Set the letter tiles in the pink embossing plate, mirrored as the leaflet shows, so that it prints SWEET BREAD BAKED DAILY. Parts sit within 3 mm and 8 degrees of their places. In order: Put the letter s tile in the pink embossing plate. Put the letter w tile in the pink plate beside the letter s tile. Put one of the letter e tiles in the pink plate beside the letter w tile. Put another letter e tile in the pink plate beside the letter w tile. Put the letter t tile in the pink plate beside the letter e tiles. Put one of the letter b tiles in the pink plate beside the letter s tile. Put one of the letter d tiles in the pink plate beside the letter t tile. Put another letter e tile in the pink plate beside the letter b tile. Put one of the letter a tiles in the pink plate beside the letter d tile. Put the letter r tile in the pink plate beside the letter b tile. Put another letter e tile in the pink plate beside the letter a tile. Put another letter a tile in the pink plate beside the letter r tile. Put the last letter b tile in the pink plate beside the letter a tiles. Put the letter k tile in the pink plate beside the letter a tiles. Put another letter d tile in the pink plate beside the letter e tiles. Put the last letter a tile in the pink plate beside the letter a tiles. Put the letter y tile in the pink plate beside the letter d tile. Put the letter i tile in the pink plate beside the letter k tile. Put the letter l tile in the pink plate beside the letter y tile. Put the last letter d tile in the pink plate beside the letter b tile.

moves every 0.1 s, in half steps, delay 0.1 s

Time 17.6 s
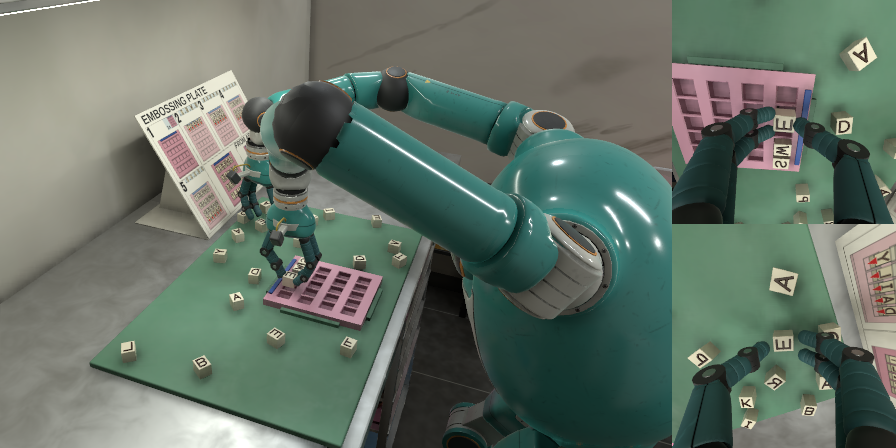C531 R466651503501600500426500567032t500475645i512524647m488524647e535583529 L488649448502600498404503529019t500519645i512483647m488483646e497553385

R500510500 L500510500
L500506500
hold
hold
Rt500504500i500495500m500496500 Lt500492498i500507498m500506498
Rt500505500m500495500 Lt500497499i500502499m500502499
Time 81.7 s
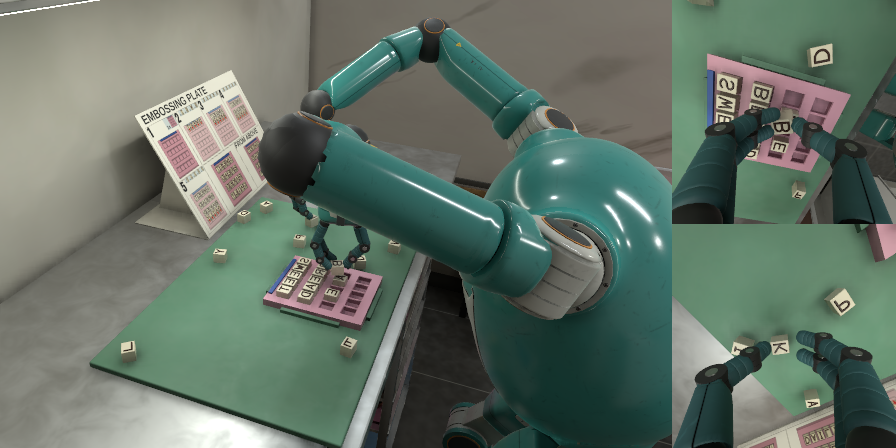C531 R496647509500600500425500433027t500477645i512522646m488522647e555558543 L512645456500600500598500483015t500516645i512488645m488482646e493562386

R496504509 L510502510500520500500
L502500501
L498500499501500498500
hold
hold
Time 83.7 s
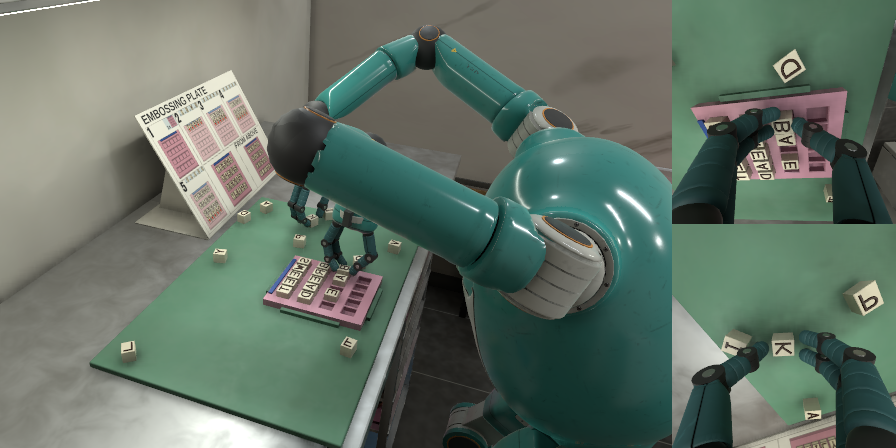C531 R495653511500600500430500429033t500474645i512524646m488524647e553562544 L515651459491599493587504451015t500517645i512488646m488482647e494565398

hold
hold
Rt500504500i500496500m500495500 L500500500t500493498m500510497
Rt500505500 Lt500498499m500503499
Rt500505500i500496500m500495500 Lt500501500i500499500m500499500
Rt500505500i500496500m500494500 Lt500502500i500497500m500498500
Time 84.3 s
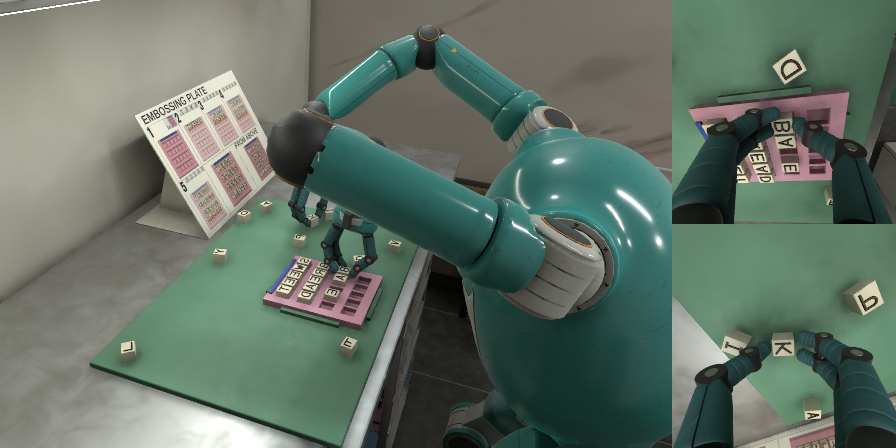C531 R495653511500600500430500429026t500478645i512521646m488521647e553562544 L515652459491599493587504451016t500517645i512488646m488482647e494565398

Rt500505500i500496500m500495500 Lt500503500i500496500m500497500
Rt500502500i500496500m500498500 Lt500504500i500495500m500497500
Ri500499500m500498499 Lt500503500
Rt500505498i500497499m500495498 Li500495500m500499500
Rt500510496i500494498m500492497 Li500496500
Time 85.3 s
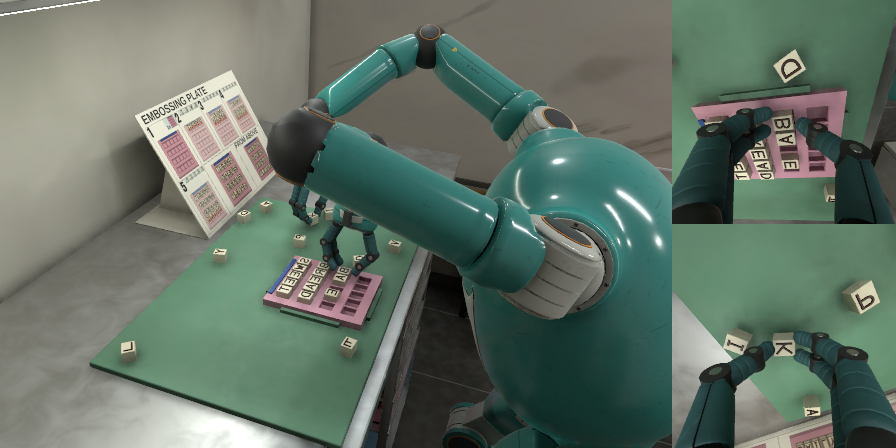C531 R495650512500600500430500429019t500482645i512518646m488517647e554561544 L514648459491599494587505451026t500522645i512480646m488478647e495563398

R501466498e508484499 L469470495504484498500
R500474500e507486497 L441482493504476498500t500501500
R500482497498496499500e504490498 L419494490504470498500e489504463
R503492485498478499500e498496496 L407500486505468496500e491510464
R507496466500458500500 L401498487507468497500
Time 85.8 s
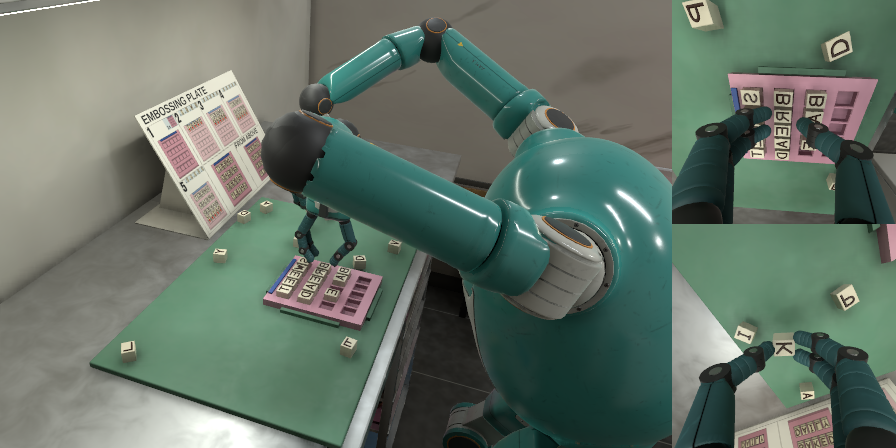C531 R495643510500600499435500424019t500482645i512518646m488517647e556558544 L498644457495600496596504472027t500523645i512479646m488478647e493563389

R515502437503436500500 L400502486504466498500
R519500413500420500500 L400502486504466498500
R522500398500412500500e468500466 L404500487504468498500
R524502392500412500500e463496455 L415500489504470498500
R524500388500412500500e461498451 L434500490504474498500
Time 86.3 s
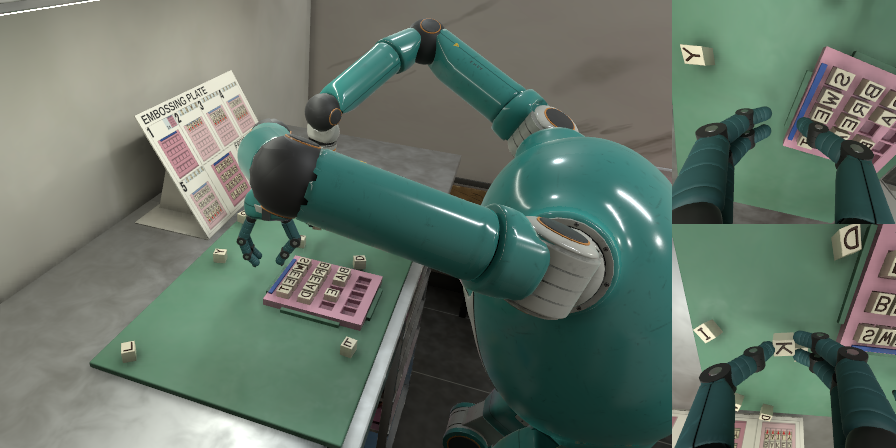C531 R499644491500600500493500400019t500482645i512518646m488517647e551558539 L475644454499600498600501499028t500523645i512479646m488478647e491568384

R524498388500414500500e461502448 L456500494504480498500
R523500390500414500500e460506445 L478500497501488498500
R525504391498412499500e461508441
R523506397498412499500e461512437
R521506407500416500500 L502500501
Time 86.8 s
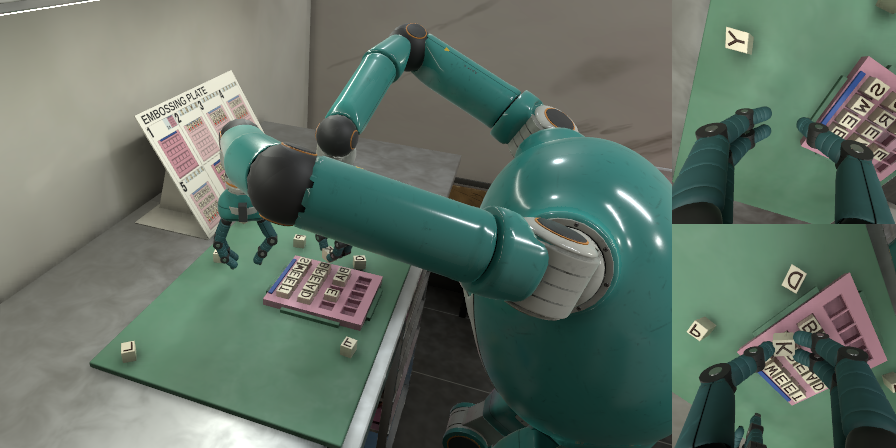C531 R507644458500600500574500432019t500482645i512518646m488517647e538559521 L466644453501600500599499512028t500523645i512479646m488478647e490570384

R516504428500428500500
R510504451499446502500
R504502476497470500500
hold
hold
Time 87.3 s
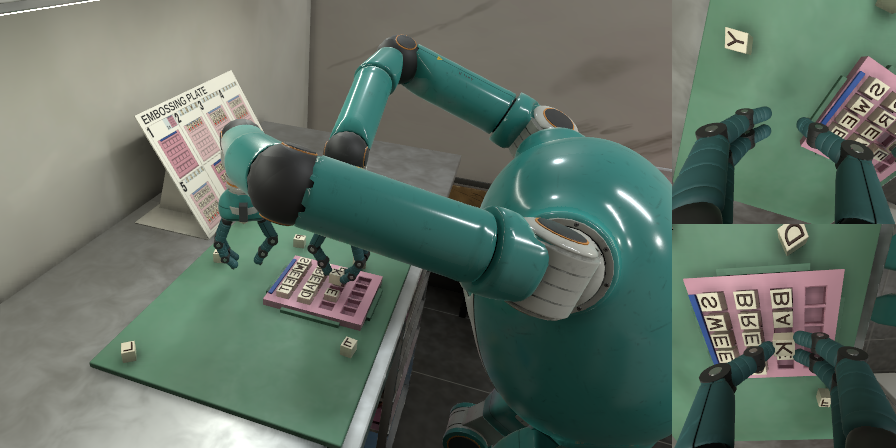C531 R509645447500600500595500468019t500482645i512518646m488517647e534563513 L467644453501600500599499512028t500523645i512479646m488478647e490570384

hold
R500512500500500497500
R498522499498498496500
R498524499500498497500e495510497
R498520499
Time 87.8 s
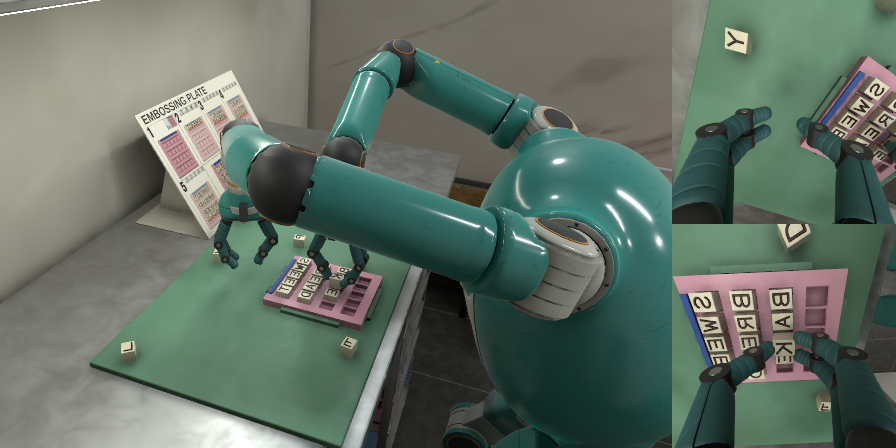C531 R509649447502600499595498469019t500482645i512518646m488517647e533565513 L467644453501600500599499512028t500523645i512479646m488478647e490570384

R500516500
R500514500 L500502500
R500508500
hold
hold
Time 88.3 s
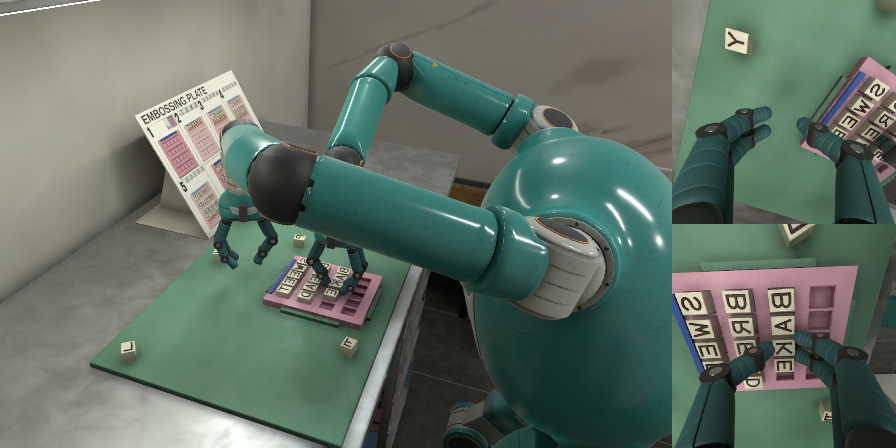C531 R509652447502600499595498469019t500482645i512518646m488517647e533566513 L466644454501600500599499512028t500523645i512479646m488478647e490570384

hold
Rt500505499i500496499m500495499 Lt500503500i500497500m500497499
Rt500501500i500499500m500499500
Rt500499500i500502500m500502500 Lm500498500
Rt500498500i500503500m500503500
hold
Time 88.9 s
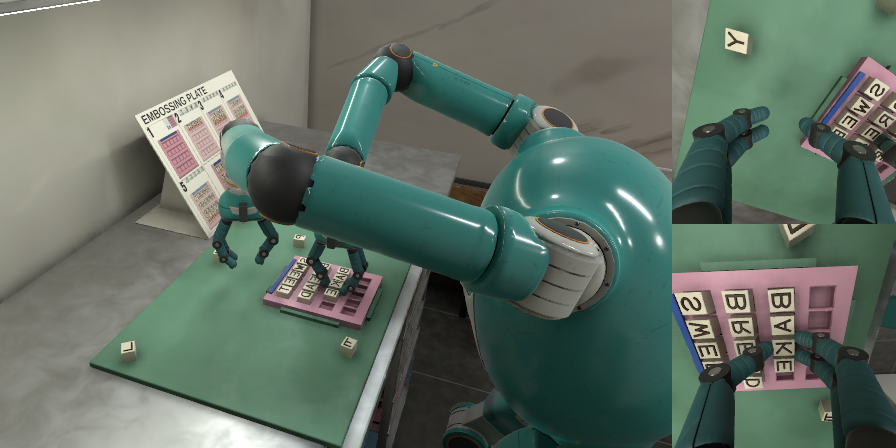C531 R509651447502600499595498469022t500480646i512520647m488519647e533566513 L466644454501600500599499512033t500526645i512476646m488476646e490570384

hold
Rm500501500
hold
R500492500i500499500
R500476500
R496466509500510500500t500499500i500499500
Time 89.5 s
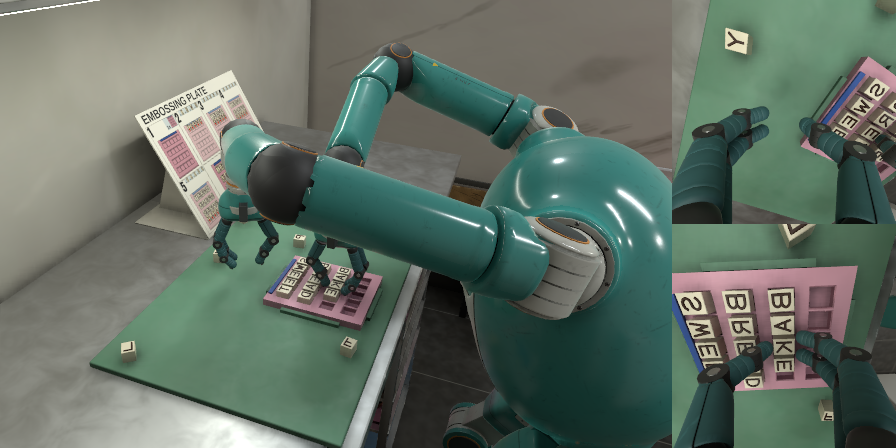C531 R509651447502600499595498469025t500479646i512521646m488521647e533566513 L466644454501600500599499512033t500526645i512476646m488476647e490570384

R490468525500526500500i500501500
R478478548501544498500t500499500i500501500e518480530
R466488574503560500500e522486542
R456496594502570501500t500499500e526494554
R453502606502574501500e527498555
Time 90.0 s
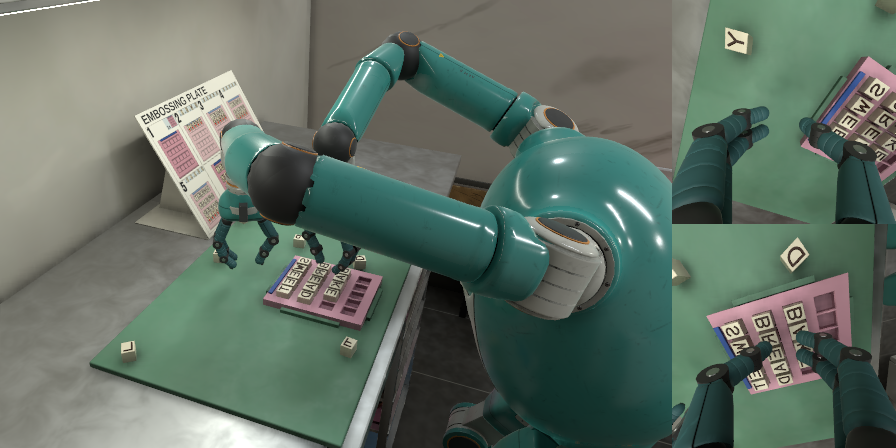C531 R505644457502600500581498442026t500478646i512521646m488521647e537562519 L466644453501600500599499512033t500526645i512476646m488476647e490570384

R451502609500574500500e526500550
R452502608501572498500e524502543
R451500609503572500500e523506538
R451500609502572501500e517508531
R451500609502572501500e513510526 L509500504
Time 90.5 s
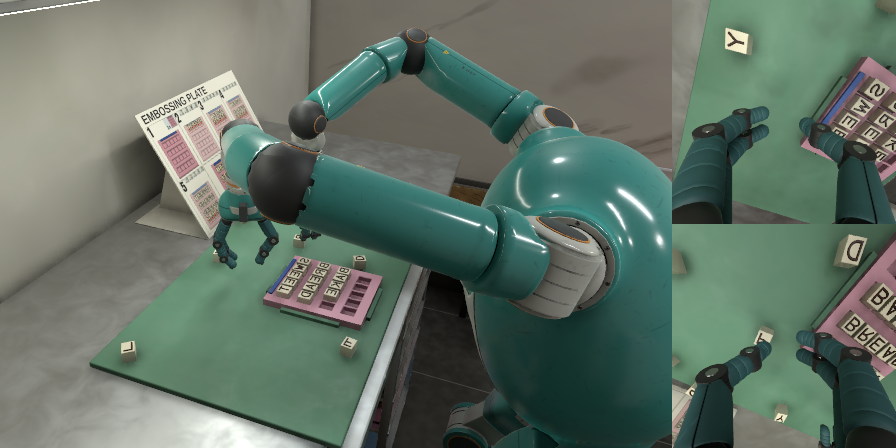C531 R491644485502600499526499403027t500477646i512521646m488521647e544562532 L466644454501600500599499512033t500526645i512476646m488476647e490570384

R451500609502572501500e509508518 L526500508
R453500606502574501500e504512512 L552502517
R455500600502572501500e501514508 L578504525
R463500584502564501500e498514503 L598506534502500501500
R475502561502552501500e496510499 L610508538
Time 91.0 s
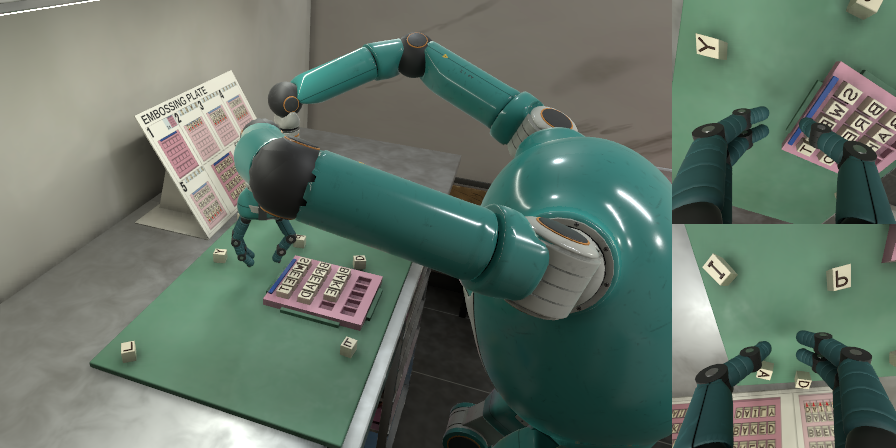C531 R478644514501600499459500409027t500477646i512521646m488521647e546565537 L477645457500600500599500512033t500526645i512476646m488476647e491568386

R484498533502534501500 L613506537
R494502513502516501500 L616508537e515480549
L611506536
L607506535
L589506530
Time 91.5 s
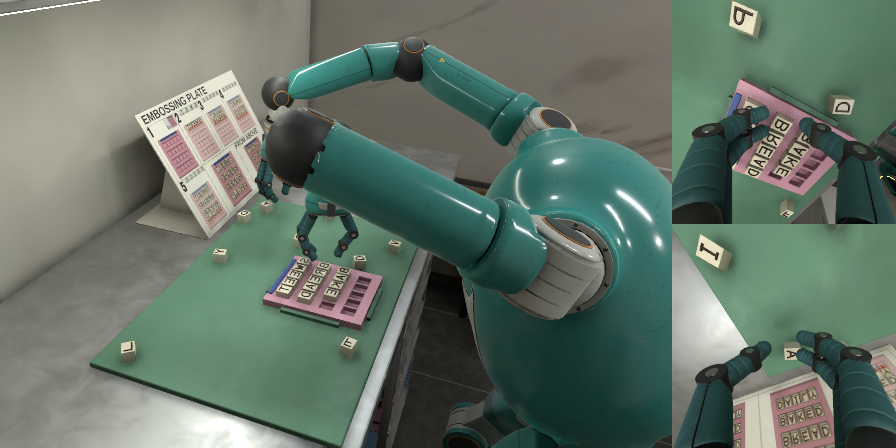C531 R474644522500600500436500424027t500477646i512521646m488521647e545567537 L507647467500600500599500512033t500526645i512476646m488476647e494563397

L562504519
L536502511
L515500506
hold
hold
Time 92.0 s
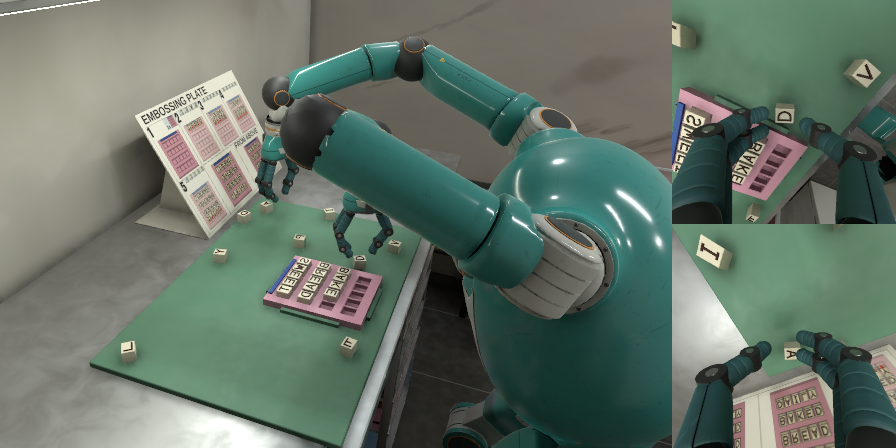C531 R474644522500600500436500423027t500477646i512521646m488521647e545567537 L522648471500600500599500512033t500526645i512476646m488476647e498562406

hold
L498510499
L498520499500498500500
L500522500
L500518500
L500514500
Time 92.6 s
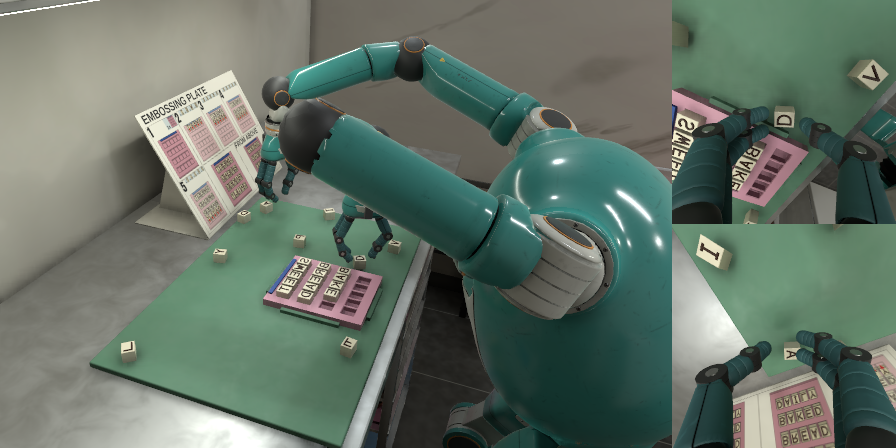C531 R474644522500600500436500423027t500477646i512521646m488521647e545567537 L522651471500600500599500513033t500526645i512476646m488476647e497565407

L500510500
L500506500
hold
hold
hold
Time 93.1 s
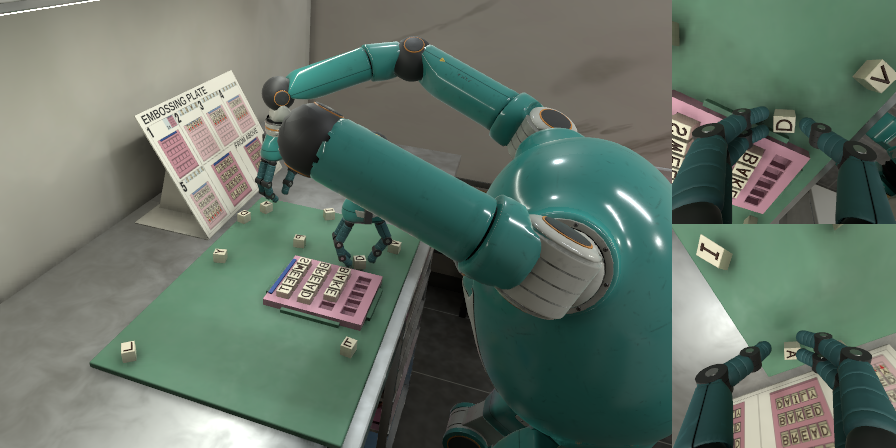C531 R474644522500600500436500423027t500477646i512521646m488521647e545567537 L522653471500600500599500513033t500526645i512476646m488476647e497566407

Rt500497500i500503500m500503499 Lt500495500i500504500m500505500
hold
Rm500503500 Li500504500m500505500
Lt500496500i500504500m500505500
Lt500496500i500504500m500505500
Lt500495500i500504500m500506500
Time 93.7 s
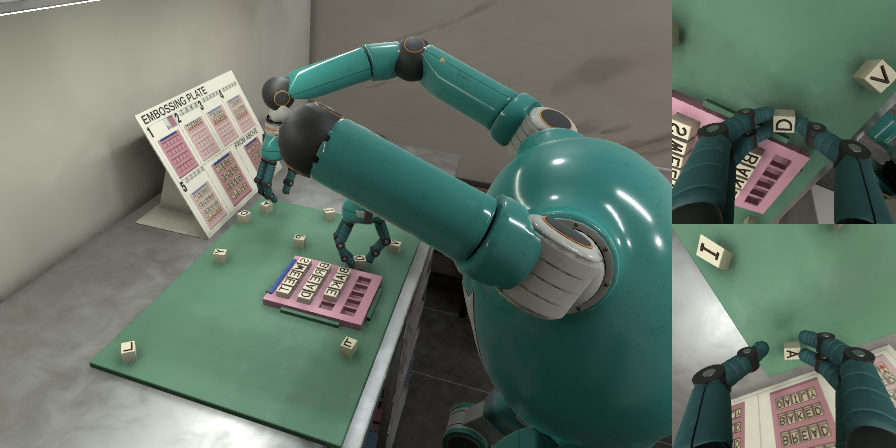C531 R474644522500600500436500423033t500474646i512524646m488524647e545567537 L522653471500600500599500513021t500520646i512481646m488482647e497566407

Lt500499500i500499500m500501499
Lt500496498i500502499m500504498
Lt500492497i500505498m500507497
Lt500489496i500508498m500509497
R499500502 L500492500i500508498m500509497
R496502502 L500476500
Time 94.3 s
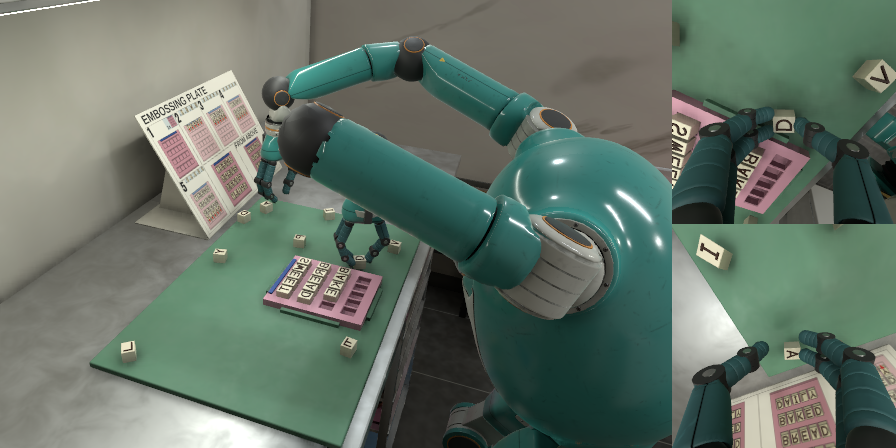C531 R474644522500600500436500423033t500474646i512524646m488524647e545567537 L522653471500600500599500513019t500519645i512482646m488482647e497565407

R491504503 L498466496500486500500m500509497e505472486
R486506502 L495464487500464500500e508464481
R484508506 L490470476500438500500
R481510506 L484478464500416500500
R481508506 L479486456501404498500e503470458
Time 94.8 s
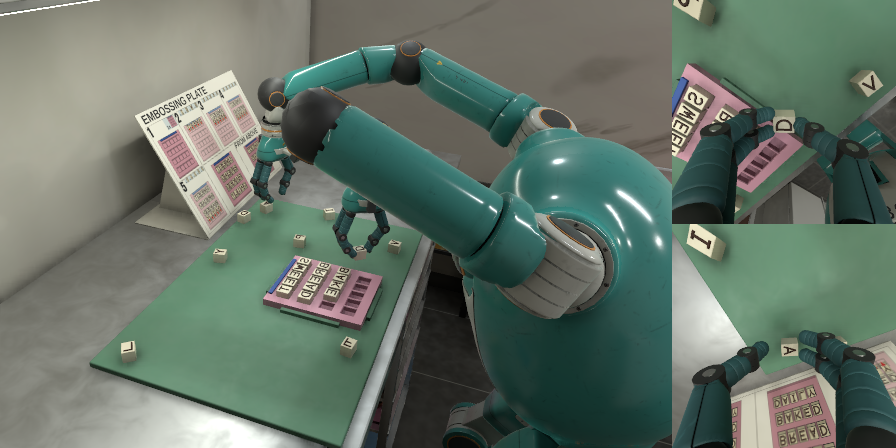C531 R471646523500600500436500423033t500474646i512524646m488524647e542570535 L520645468500600500589500545019t500519645i512482646m488483647e498557401

R482508505 L478494451501400498500e503470453
R485508504500500500500 L478498448500400500500e504470452
R488506504 L476500447500398500500e508470454
L478500448500400500500
R497502500 L479500446500400500500
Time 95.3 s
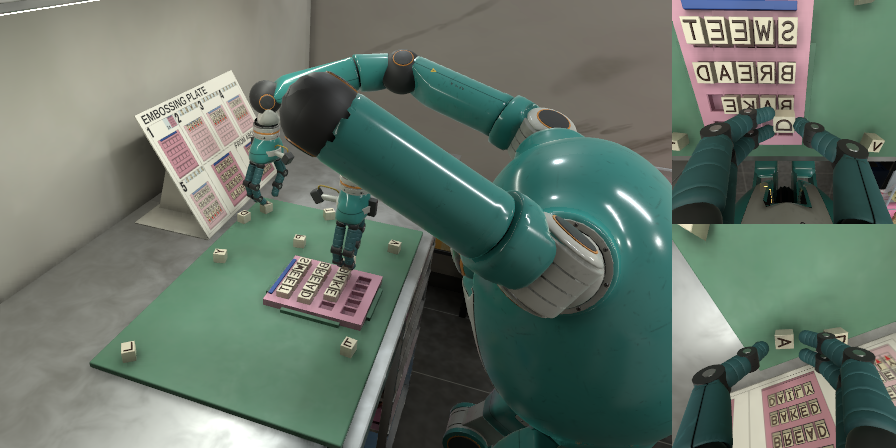C531 R467647525500600500436500423033t500474646i512524646m488524647e539573532 L514644454500600500517500599019t500519645i512482646m488483647e500550388

L478502448500400500500
L477502450500400500500e511478459
L478504448500398500500e515476461
L480504452500400500500e514480466
L483506461500408500500
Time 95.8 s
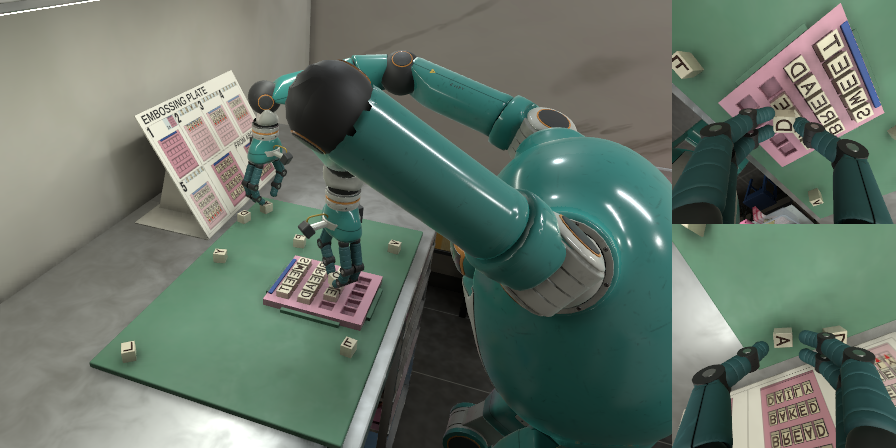C531 R466647525500600500436500423033t500474646i512524646m488524647e539574532 L508644440500600500431500572019t500519645i512482646m488483647e503544377

L486504471500426500500e499504473
L493504483500452500500e495510479
L497502493500478500500
hold
hold
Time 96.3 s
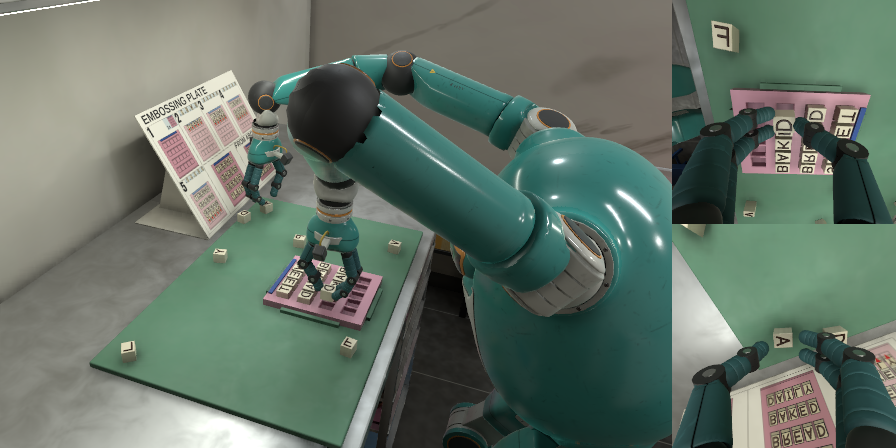C531 R466648524500600500436500423033t500474646i512524646m488524647e539574532 L506645435500600500405500532019t500519645i512482646m488483647e502545373

hold
R500508500 L497504500495506497500
R499518502 L497508500491510492500
R499522502 L499516502
R500518500 L499518502
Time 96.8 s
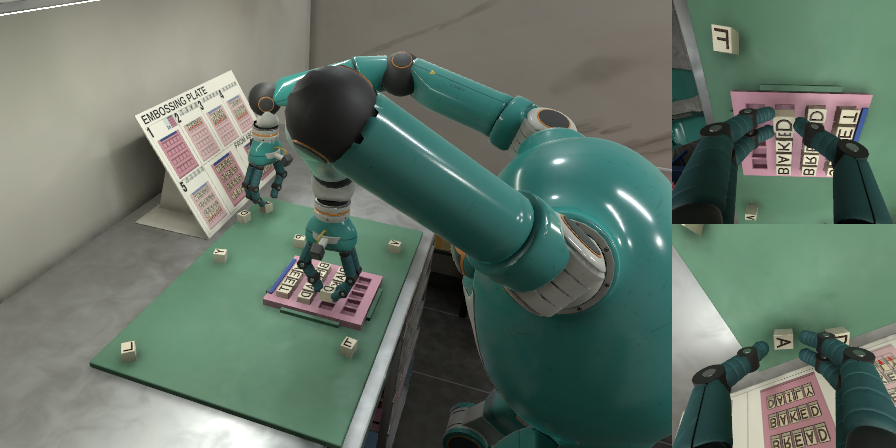C531 R466649525500600500436500423033t500474646i512524646m488524647e539575532 L506646435503600497406504535019t500519645i512482646m488483647e501546374

R501512498 L500518500
R500510500 L501516498
L500516500
L500512500
L500508500
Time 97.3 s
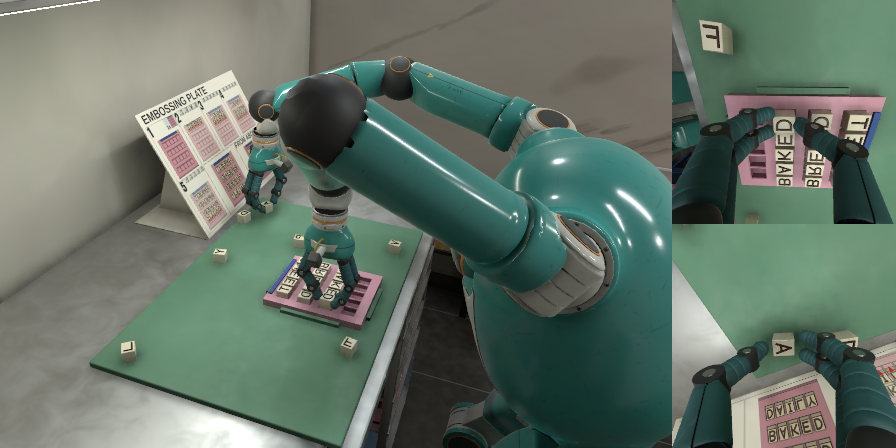C531 R466653525500600500436500423033t500474646i512524646m488524647e539577532 L506650435504600496407505536019t500519645i512482646m488483646e500548376

hold
hold
hold
Rt500506500i500495500m500494500 Lt500495498i500504499m500504499
Lt500501500i500501500m500501500
Rm500494500 Lt500502500i500498500m500499500
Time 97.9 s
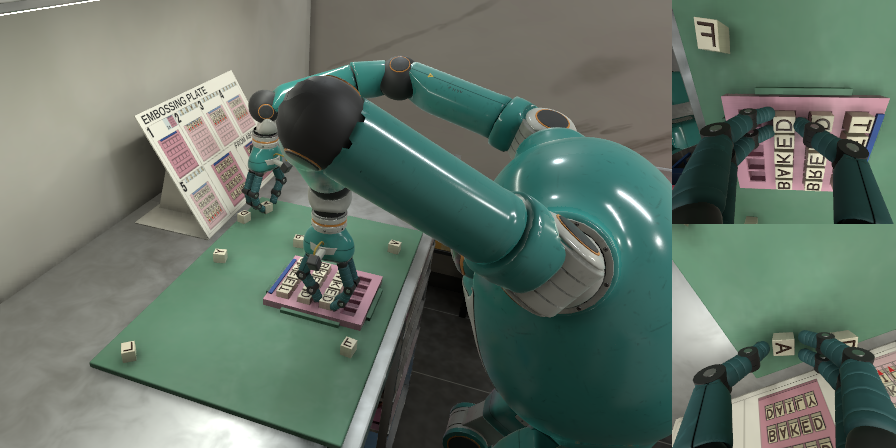C531 R466653525500600500436500423025t500478646i512521647m488521647e539577532 L506652435504600496407505536020t500520645i512482646m488482647e500549377

Rt500506500i500495500m500494500 Lt500502500i500497500m500497500
Rt500506500i500495500m500494500
Rt500500499i500498500m500499499 Lt500501500
Rt500505498i500497499m500496498
Rt500509496i500494498m500493497 Lt500502500
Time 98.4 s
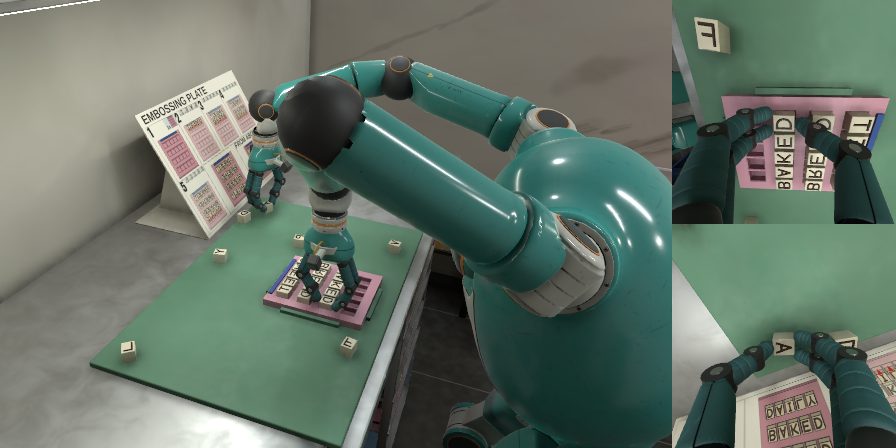C531 R466652525500600500436500423021t500480646i512518647m488518647e539576532 L506651435504600496407505536025t500521645i512479646m488480647e500549377

Rt500513495i500493497m500491497
Ri500493497
R500492500i500492497m500490497 L500492500
R500478500t500511496 L500478500
R506466492500504500500 L495468504m500499500
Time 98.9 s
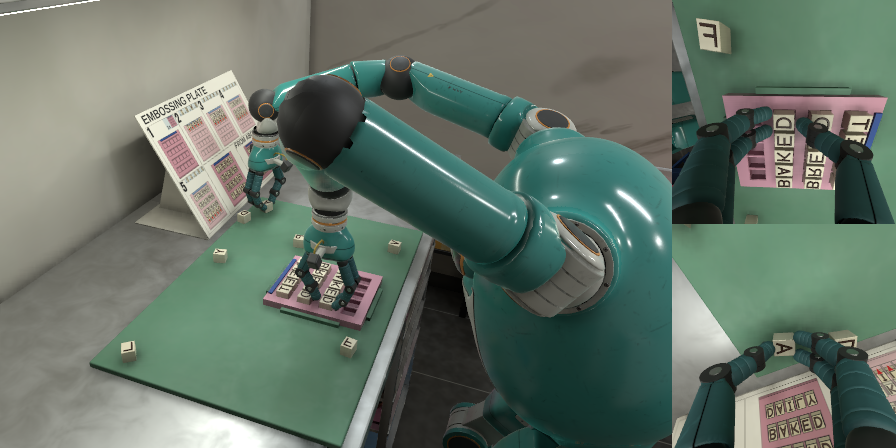C531 R466651525500600500436500423019t500482645i512518646m488518647e539576532 L506650435504600496407505536026t500522645i512479646m488480647e500549376

R515464479500514500500 L486466510500498500500
R529468459500524500500e518454505 L469476520502494501500
R545480436498532499500e521448505 L452488530502490501500
R556488420498538499500e524448504 L442498538500490500500
R563496410500540500500e521452498 L436502543500490503500
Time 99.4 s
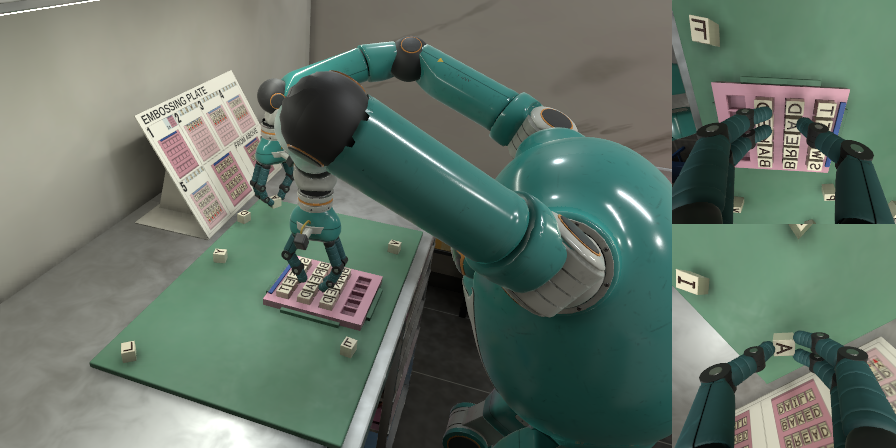C531 R474644514500600500422500437019t500482645i512518646m488518647e543566534 L498644440503600497405504531027t500523645i512479646m488479647e500548376

R565496406500540500500e517452490 L431500547500490503500
R568502406498540499500e511456481 L432502545502490501500
R566498405497540500500e507456473 L431498547502490501500
R569502404498540499500e505460469 L430502544500490503500
R566498405498540499500e501460460 L432498545502490504500
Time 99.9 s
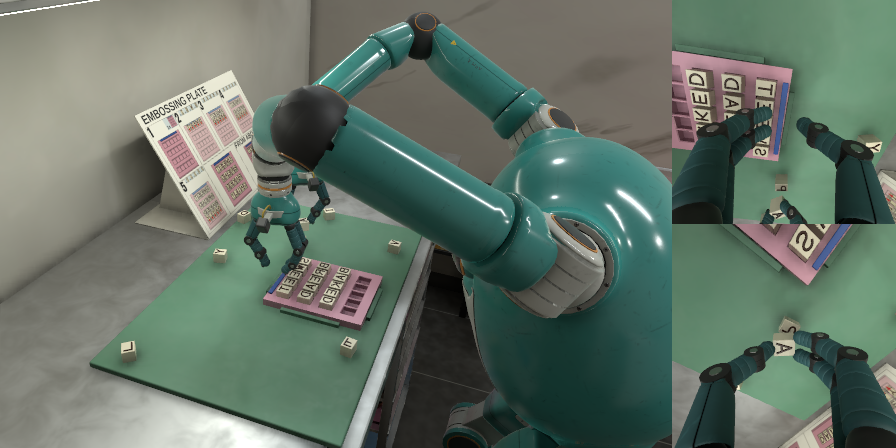C531 R492644489500600500405500470019t500482645i512518646m488518647e547554530 L479644453503600498403503522027t500523645i512479646m488479647e497554387

R566498405498540499500e498460450 L432500545500490503500
R568500406498540499500e497462442 L432502545500490503500
R568502406498540499500e497462434 L432506545502490504500
R566506409498540499500 L433512544503490502500
R561504413498540499500e493482444 L436510543503490502500
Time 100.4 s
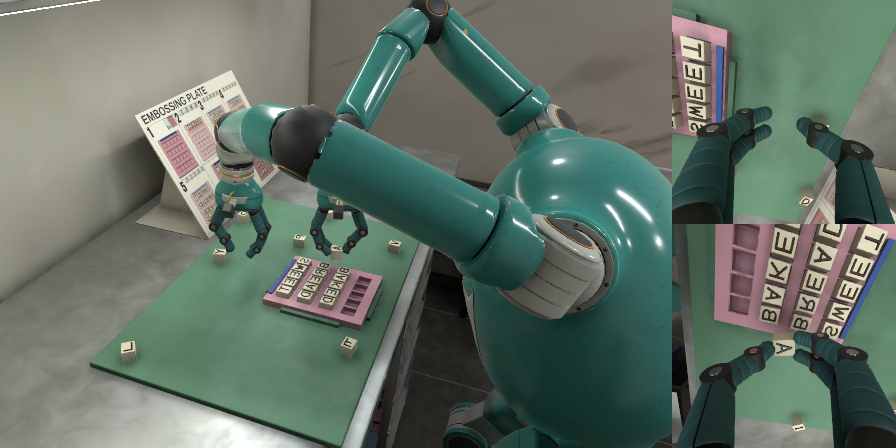C531 R512644462500600500401500510019t500482645i512518646m488518647e546541511 L459645466501600499401501512027t500523645i512479646m488479647e495567404

R553504427498536499500e493490451 L447512534500490503500
R537506450498528499500 L463512525500492503500
R521504470498520499500 L478508514500494503500
R509502487 L491504506
hold
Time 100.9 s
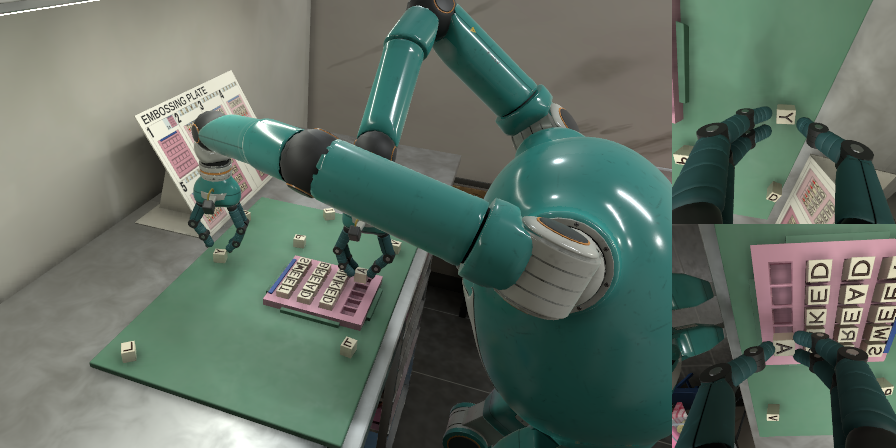C531 R521645450500600500405500532019t500482645i512518646m488518647e545539502 L450648472501600500400501506027t500523645i512479646m488479647e497577415

hold
hold
R499510502500498503500 L500510500502502501500t500503500i500496500m500497500
R500518500501498506500e493508495 L499518502
R500522500e488514499 L500522500500502500500i500497500
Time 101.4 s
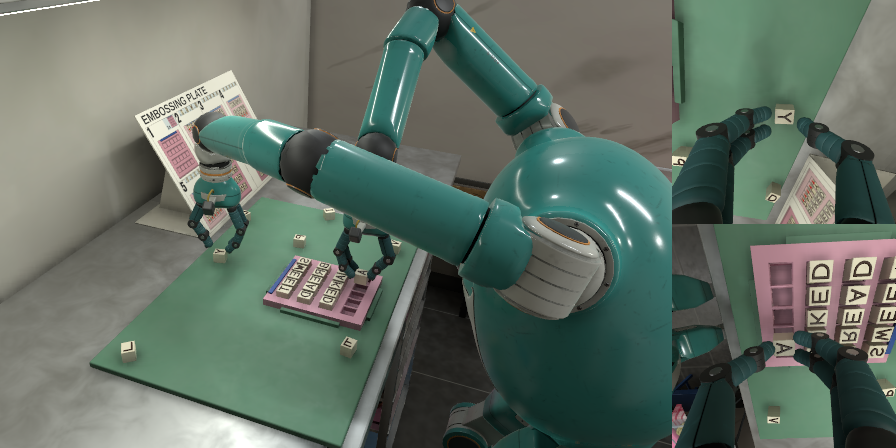C531 R521647450499600500405499532019t500482645i512518646m488518647e545539502 L450649472500600500400500507030t500524645i512478646m488478647e497577415

R500522500e487518501 L500520500
R500518500e490514498 L499514502
R502514501e492510497 L500512500
R500504500e498502496
R500504500e498502499
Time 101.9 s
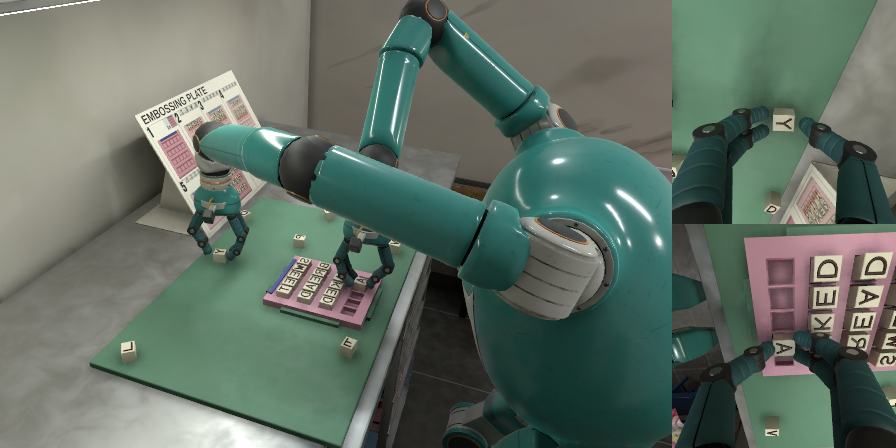C531 R521651450498600500405498532019t500482645i512518646m488518647e542542501 L450653472500600500400500507033t500526645i512476647m488476647e497580415

Re498502499
hold
hold
hold
hold
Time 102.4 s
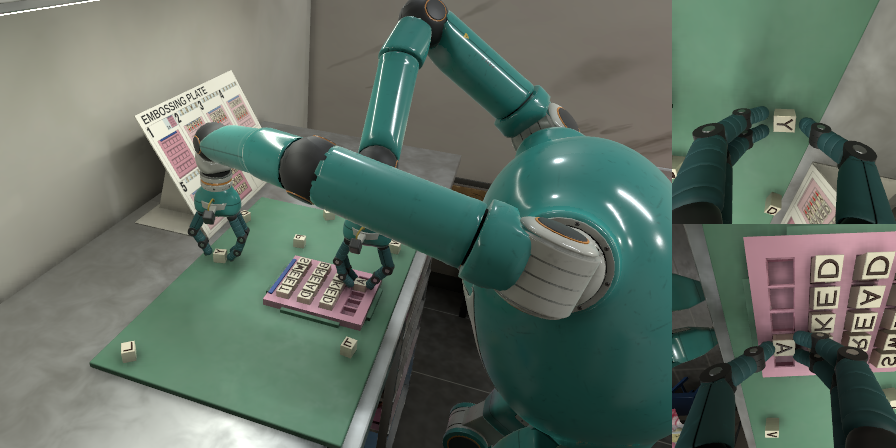C531 R521651450498600500405498532019t500482645i512518646m488518647e542542501 L450653472500600500400500507033t500526645i512476647m488476647e497580415

Rt500505499i500496499m500495499 Lt500496500i500505500m500506500
Rt500499500i500499500m500499500
Rt500499500i500502500m500501500 Lt500496500i500505500
Rt500498500i500503500m500503500 Lt500496500i500505500m500506500
Lt500496500i500505500m500506500
Lt500498500i500505500m500506500
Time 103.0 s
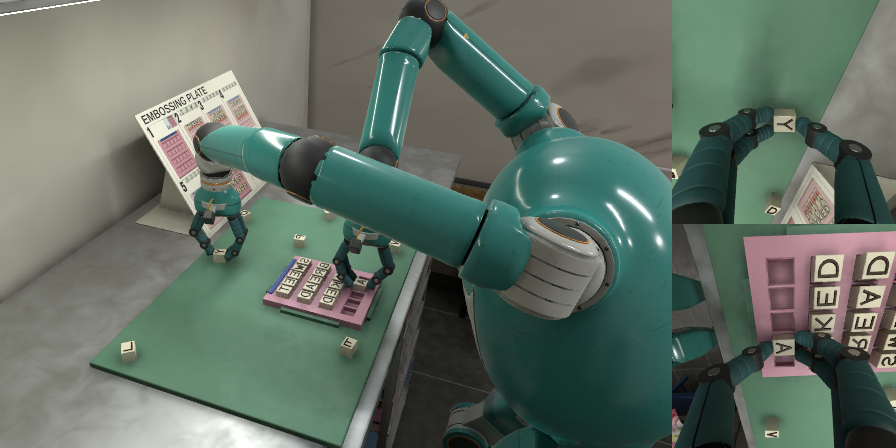C531 R521651450498600500405498532023t500479646i512520647m488519647e542542501 L450653472500600500400500507022t500521645i512481647m488482647e497580415

Li500501500m500502499
Rm500502500 Lt500494498i500504499m500505498
Lt500489496i500506497m500507496
Lt500488496i500507497m500509497
R500492500m500502500 L500492500t500488496i500508497m500509497
R500476500 L500478500
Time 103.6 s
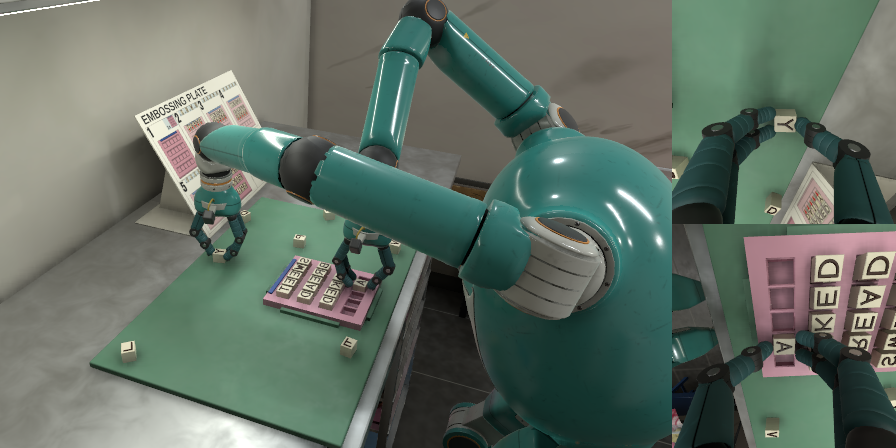C531 R521651450498600500405498532024t500479646i512521646m488520647e542542501 L450653472500600500400500507019t500520645i512483646m488484647e497580415

R499466509502496501500t500499500 L508466496
R496468524500492500500 L521464488500504500500
R491476545501486498500 L539466476500506500500
R483490566501482498500t500499500 L561476462500508500500
R479498583501480498500m500499500 L578486452500508500500
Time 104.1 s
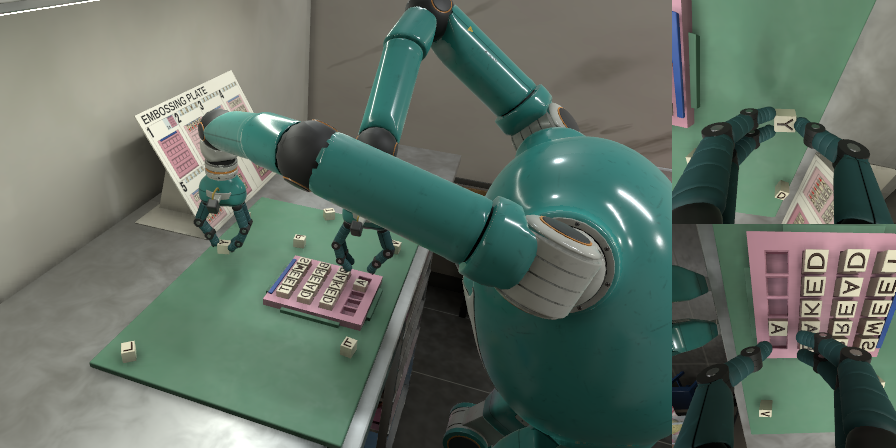C531 R520644457498600500403498524026t500478646i512521646m488522647e547541513 L456645468499600500401499510019t500519645i512483646m488484647e495567405

R480502596501478498500e526516579 L588494447501508498500
R478500602500476500500e533516579 L595498444500510497500e511442432
R477500603500476500500 L597500441500510497500e515446440
R477500603502476501500 L597500441498510499500
R478502602503478500500 L594502441498510499500
